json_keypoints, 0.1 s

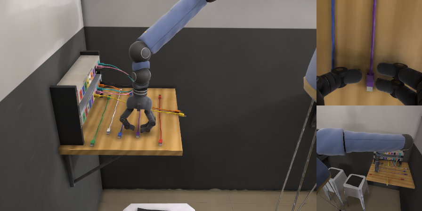R 687 -467 868, 8 2 -100, -100 -1 -9, 23, tips 0 -24 158, 15 22 160, -15 22 160. Base. Camera 593 594 1557, 0 -88 -47, -100 -1 1
{"arm": {"points": [677.3, -469.4, 987.8, 708.9, -466.8, 870.1, 666.0, -467.3, 866.5], "thumb": [0.0, -23.6, 158.3], "index": [15.2, 22.1, 160.0], "middle": [-15.2, 21.8, 160.0]}, "base": [0.0, 0.0, 0.000]}

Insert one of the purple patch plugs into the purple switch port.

{"arm": {"points": [677.5, -468.3, 975.4, 709.3, -465.5, 857.7, 666.3, -466.2, 854.0], "index": [15.2, 22.3, 160.3], "middle": [-15.2, 21.5, 159.7]}}
